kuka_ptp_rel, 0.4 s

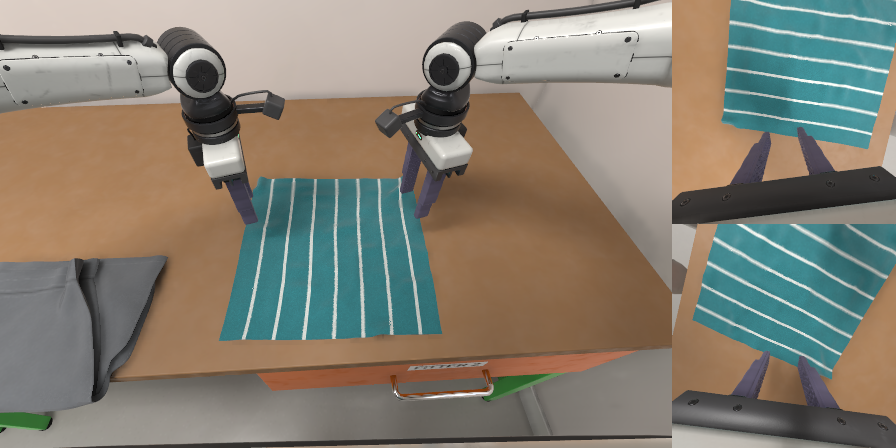R joints 103 26 -117 84 102 -71 -53, 530 -155 890, 3 -2 -100, 96 27 3, 52. L joints 97 31 -107 87 96 -75 -19, 520 153 891, 4 -2 -100, -96 -27 -3, 49. Torso joints 362. Base. Head -1 53. Camera 145 -2 1323, 61 -1 -80, -2 -100 0

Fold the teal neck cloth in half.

R: PTP_REL {A1 0.51, A2 1.34, A3 0.01, A4 3.42, A5 0.47, A6 0.17, A7 10.52}
L: PTP_REL {A1 0.05, A2 0.24, A3 0.38, A4 2.68, A5 -0.13, A6 -1.44, A7 -6.13}
L: GRIP(52.2)
